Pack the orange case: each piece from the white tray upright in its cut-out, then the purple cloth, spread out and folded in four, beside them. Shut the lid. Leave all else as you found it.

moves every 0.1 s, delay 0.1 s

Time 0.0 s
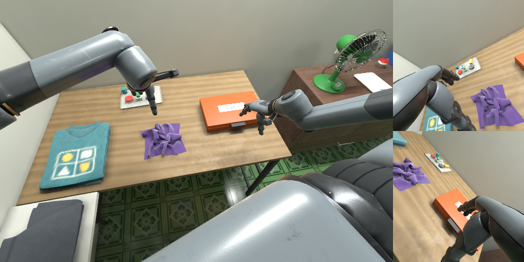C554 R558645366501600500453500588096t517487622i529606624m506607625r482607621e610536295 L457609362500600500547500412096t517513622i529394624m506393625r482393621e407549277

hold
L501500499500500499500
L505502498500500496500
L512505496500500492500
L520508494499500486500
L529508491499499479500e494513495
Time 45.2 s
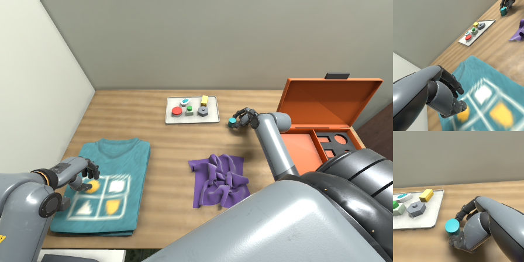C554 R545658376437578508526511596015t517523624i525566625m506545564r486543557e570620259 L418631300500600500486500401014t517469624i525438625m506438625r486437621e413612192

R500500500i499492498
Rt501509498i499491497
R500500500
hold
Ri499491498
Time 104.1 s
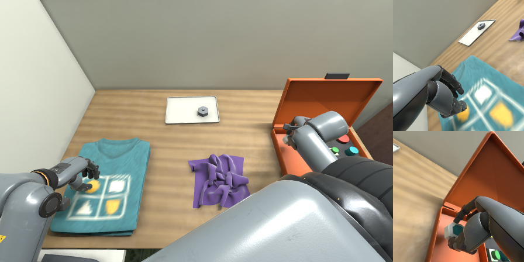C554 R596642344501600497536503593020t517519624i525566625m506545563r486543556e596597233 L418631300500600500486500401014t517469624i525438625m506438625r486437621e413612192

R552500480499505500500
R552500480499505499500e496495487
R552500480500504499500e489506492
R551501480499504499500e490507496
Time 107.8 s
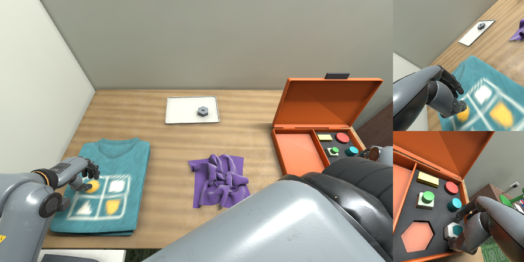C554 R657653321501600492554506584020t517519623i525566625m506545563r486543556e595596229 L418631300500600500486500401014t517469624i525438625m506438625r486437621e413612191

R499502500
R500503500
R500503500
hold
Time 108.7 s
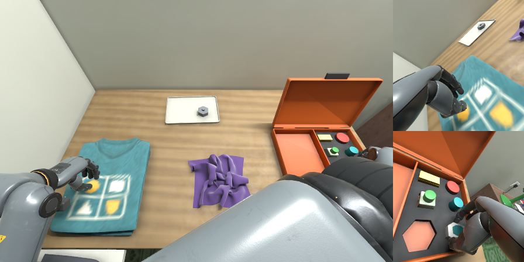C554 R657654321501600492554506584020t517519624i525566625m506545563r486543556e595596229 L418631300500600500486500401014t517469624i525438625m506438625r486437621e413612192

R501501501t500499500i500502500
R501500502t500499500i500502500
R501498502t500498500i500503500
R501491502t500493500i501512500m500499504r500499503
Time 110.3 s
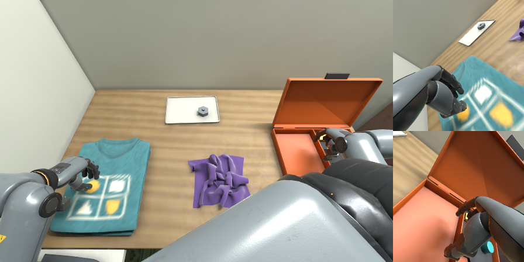C554 R616644334503600496512504599048t517502624i527590625m506544575r487540566e594594225 L418631300500600500486500401014t517469624i525438625m506438625r486437621e413612192

R446499516501483501500
R446500517501483501500
R446500517500483501500
R447499519500482501500
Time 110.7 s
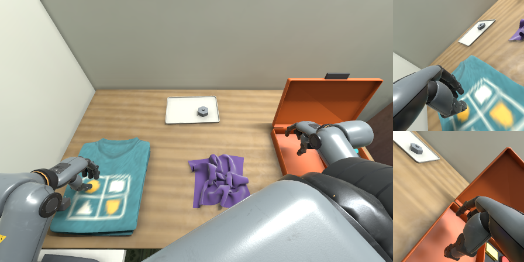C554 R592644341503600498486503599048t517502624i527590625m506544575r487540566e595596229 L418631300500600500486500401014t517469624i525438625m506438625r486437621e413612192

R448499522501482501500
R450499526501483501500
R452499528501483501500
R453498531501483502500
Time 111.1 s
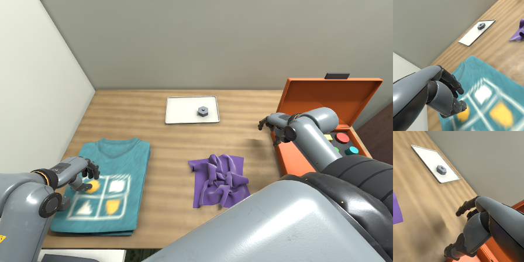C554 R572644349503600499463502593048t517502624i527590625m506544575r487540566e599599243 L418631300500600500486500401014t517469624i525438625m506438625r486437621e413612192

R454498533500483502500
R455498535500483501500
R456498535501483501500
R456497536501483501500
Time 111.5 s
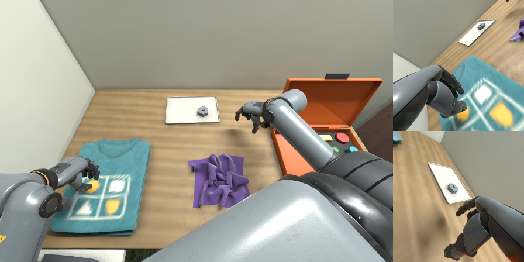C554 R552643363502600499441502581048t517502624i527590625m506544575r487540566e599602265 L418631300500600500486500401014t517469624i525438625m506438625r486437621e413612192

R456497536501483502500
R456497536501483502500
R457498535501483501500
R457498535500483501500
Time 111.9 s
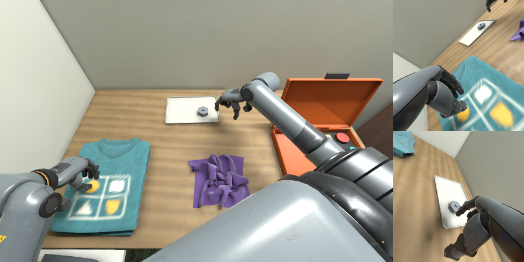C554 R531643380500600500420500560048t517502624i527590625m506544575r487540566e593601289 L418631300500600500486500401014t517469624i525438625m506438625r486437621e413612191

R458498534500484501500
R463498529501486501500
R471499522501489501500
R484499512
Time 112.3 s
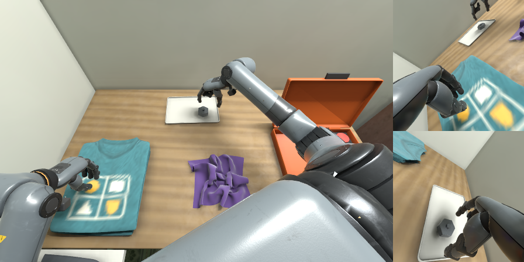C554 R516642393499600500409500541048t517502624i527590625m506544575r487540566e578598310 L418631300500600500486500401014t517469624i525438625m506438625r486437621e413612191

hold
hold
hold
hold
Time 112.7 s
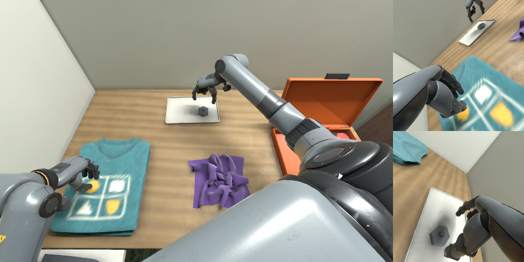C554 R510642398499600500406499535048t517502624i527590625m506544575r487540566e574597314 L418631300500600500486500401014t517469624i525438625m506438625r486437621e413612192

hold
R499514499500499500500t500504500i500495500
R499526498
R500531498i500495500
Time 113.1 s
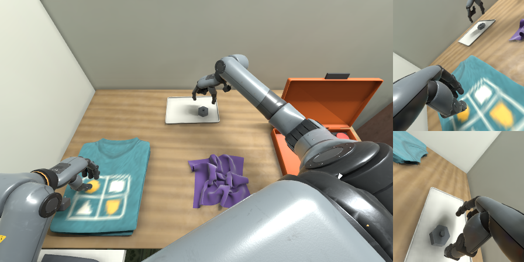C554 R510644398498600500406499535046t517503624i527589625m506544575r487540566e574598313 L418631300500600500486500401014t517469624i525438625m506438625r486437621e414612192

R500528499t500503500i500495500
R500520500t500503500i500495500
R500512500i500495500
Rt500502500i500495500
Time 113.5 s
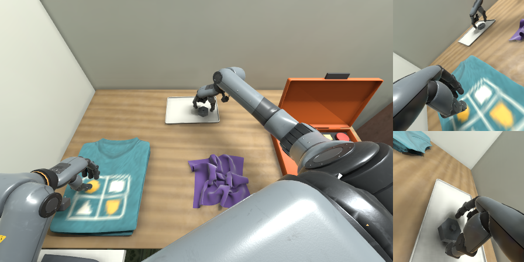C554 R510655397498600500406498534040t517507624i527583625m506544575r487540566e571600312 L418631300500600500486500401014t517469624i525438625m506438625r486437621e413612191

R500502499t500502500i500495500
Rt500503500i500495500
Rt500503500i500495500
Rt499504500i499495500
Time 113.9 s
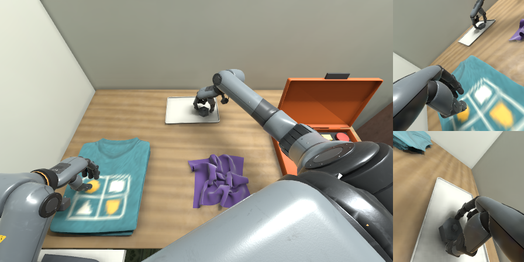C554 R510657397498600500406498534033t517510624i526576625m506544575r487540566e570601312 L418631300500600500486500401014t517469624i525438625m506438625r486437621e413612192

Rt500499500i500499500
Rt500505500i500495499
R500497500t501510499i499490498m500500497r500500497
R500486500t501514499i499487497
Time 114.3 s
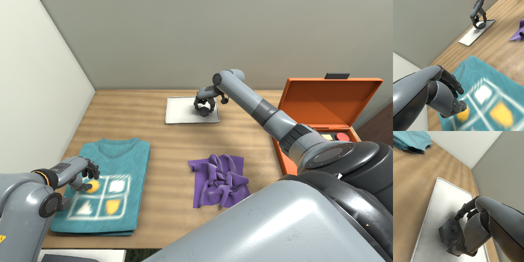C554 R510657397498600500406498534032t517510624i526574625m506544575r487540566e570601312 L418631300500600500486500401014t517469624i525438625m506438625r486437621e413612192

R502474499m500500497r500500497
R510466494500501500500t502515498i499486497m500500497r500500497
R521465488500502500500m500500497r500500497
R532478480500503501500m500500497r500500497
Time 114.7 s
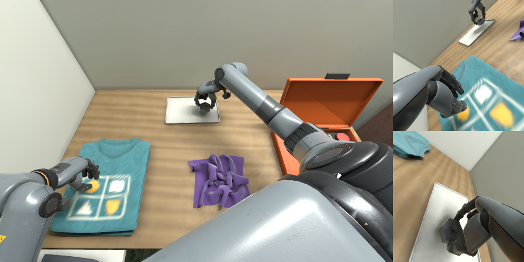C554 R512647396499600500406499535029t516512624i526572625m506544571r487540562e575599311 L418631300500600500486500401014t517469624i525438625m506438625r486437621e414612191

R541492474500504501500e533502468
R545500471499505500500m500500497r500501497
R546501470499505500500
R546501471499505500500
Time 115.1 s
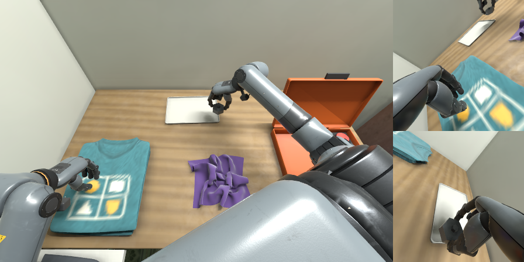C554 R525642387498600501408498539029t516513623i526572625m506544568r487540559e589599299 L418631300500600500486500401014t517469624i525438625m506438625r486437621e413612191

R546500471500505500500m500500497r500501499
R546501471500504500500
R546501471499504500500
R546501471499505500500
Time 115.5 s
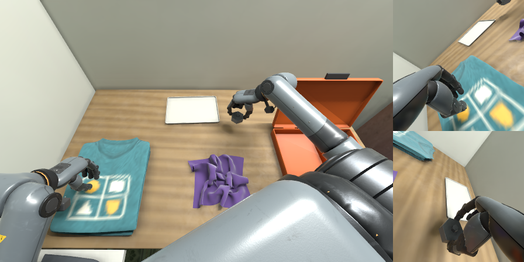C554 R547642373498600502411498546029t516513623i526573625m506544564r487542557e601597281 L418631300500600500486500401014t517469624i525438625m506438625r486437621e413612192

R545501471499505500500e510495459
R545501471499505499500
R546501472499505499500
R547501472500505500500
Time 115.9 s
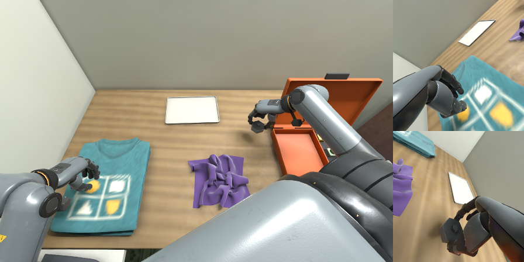C554 R566642360498600501415498553029t516513623i526573625m506544563r487542557e606594263 L418631300500600500486500401014t517469624i525438625m506438625r486437621e413612191

R547501473500505500500
R547501474499504500500
R547501475499504500500
R547501475499505499500
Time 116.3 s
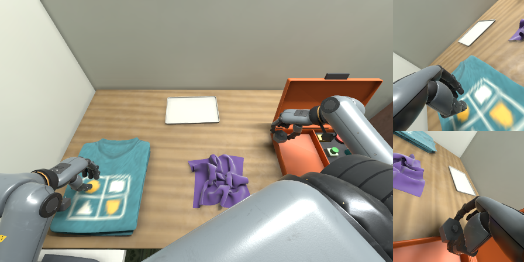C554 R586642349498600501419498558029t516513623i526573625m506544563r487542557e607590248 L418631300500600500486500401014t517469624i525438625m506438625r486437621e413612192

R548500476499505499500
R548500476499505500500
R548501476500505500500
R547501476500504500500
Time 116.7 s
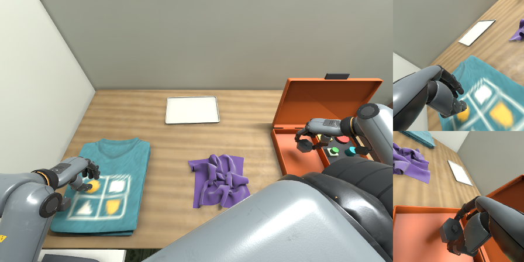C554 R607642338498600501423498564029t516513623i526573625m506544563r487542557e607587240 L418631300500600500486500401014t517469624i525438625m506438625r486437621e414612191

R547501476499505500500t503514499m500501500r500501499
R547501477499505499500
R545501478500504499500
R537506481500503500500
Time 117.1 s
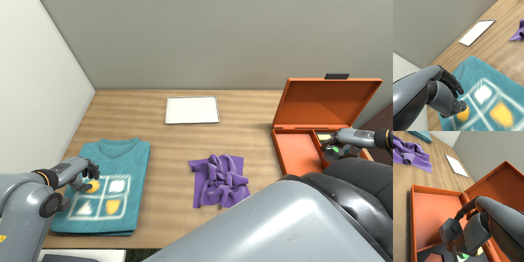C554 R627642328498600501428498569029t517513624i526572625m506545563r486543556e606585236 L418631300500600500486500401014t517469624i525438625m506438625r486437621e413612191

R526512486499503500500
R513518494
R504521498
R499514500
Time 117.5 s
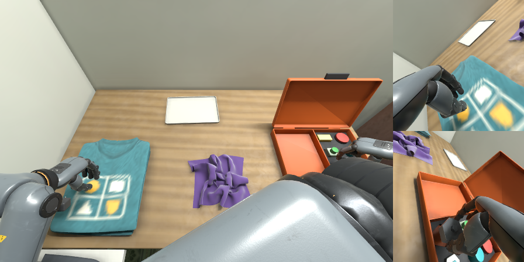C554 R639645323498600501431498572029t517513624i526572625m506545563r486543556e607586238 L418631300500600500486500401014t517469624i525438625m506438625r486437621e413612192

hold
hold
hold
R500500500
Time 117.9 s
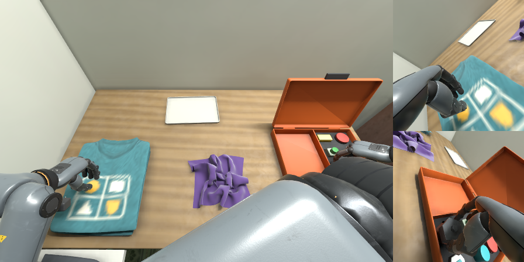C554 R640650322498600501431498572029t517513624i526572625m506545563r486543556e606587239 L418631300500600500486500401014t517469624i525438625m506438625r486437621e413612191

R499502500500501499500
R498504499499501498500
R498505499499501498500
R499505499
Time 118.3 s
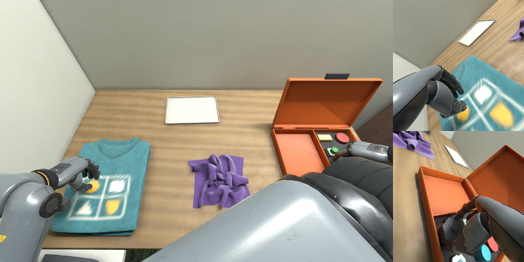C554 R639651322500600500431500573029t517513624i526572625m506545563r486543556e606587238 L418631300500600500486500401014t517469624i525438625m506438625r486437621e413612191

R500505500
R500505500
R500505500
R500505500
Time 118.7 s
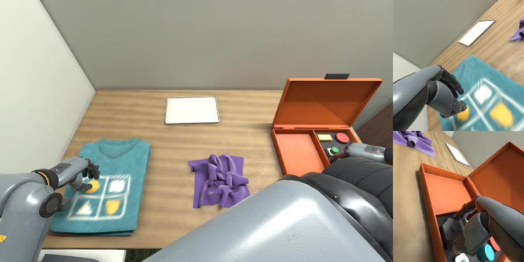C554 R639653322501600500432500573029t517513624i526572625m506545563r486543556e605588238 L418631300500600500486500401014t517469624i525438625m506438625r486437621e413612191

R500504500
hold
hold
hold
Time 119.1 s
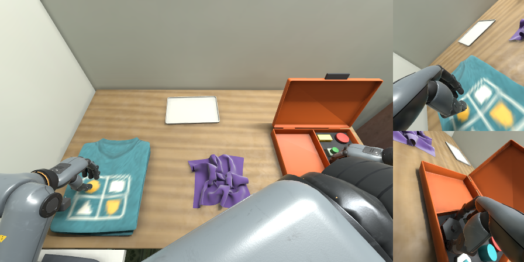C554 R639655322501600500432500573029t517513624i526573625m506545563r486543556e605589238 L418631300500600500486500401014t517469624i525438625m506438625r486437621e414612191

hold
R500500499
R501500499
hold
hold
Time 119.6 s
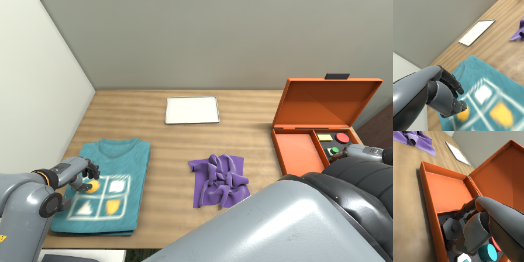C554 R639655322501600500432500573029t517513624i526573625m506545563r486543556e605589238 L418631300500600500486500401014t517469624i525438625m506438625r486437621e414612191

R501500499t502511499i499488498
R501501499t501504500i500495499
Rt500499500i500501500
R501501498
R502500498t500498500i500501500
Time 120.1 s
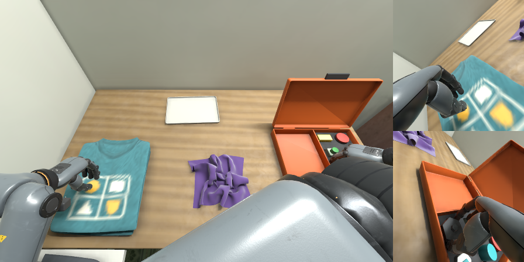C554 R639655322501600500432500573030t517513624i526574625m506545563r486543556e605589238 L418631300500600500486500401014t517469624i525438625m506438625r486437621e414612191

R502497498t500497500i500501500
R502490499t500495500i500504500m500500501r500499501
R502483499t500495500i501509500m500499505r500499505
R502474500t500498500m500500506r500497506
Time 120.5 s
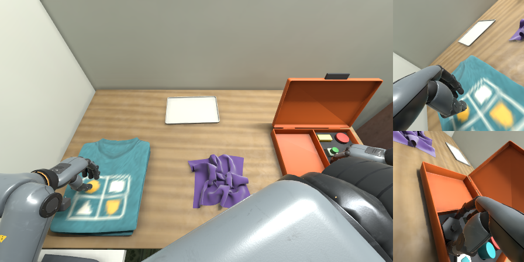C554 R640653321501600500432500573035t517510624i526578625m506545563r486543556e605588238 L418631300500600500486500401014t517469624i525438625m506438625r486437621e413612191

R501468500t500501500i501504500m500500506r500498507
R499465501500500501500i500500499m500500506r500499505e501496495
R499468500i500499500m500499505r500500504e499500497
R500480500i500499500
